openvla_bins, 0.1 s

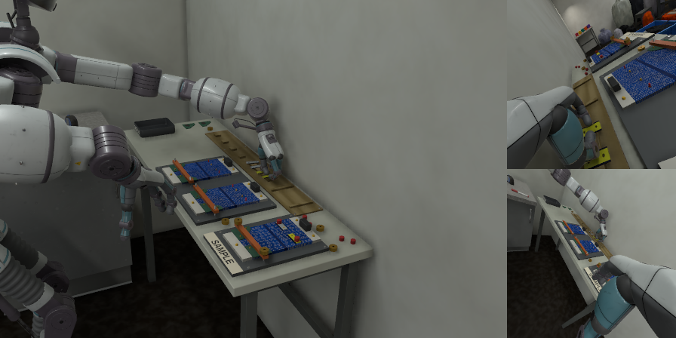R -256 120 1219, -2 90 43, 49 -36 79, 119, tips 21 -14 152, 30 130 154, 6 130 155. L 60 30 1880, -1 91 41, -52 -35 78, 2, tips 24 -42 133, 27 -74 134, 8 -55 82. Base. Camera 824, 2 -91 -42

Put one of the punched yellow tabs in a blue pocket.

128 128 128 128 128 128 255 128 128 128 128 128 128 128 128 128 128 128 128 128 128 128 1 128 128 128 128 128 128 128 128 128 128 128 128
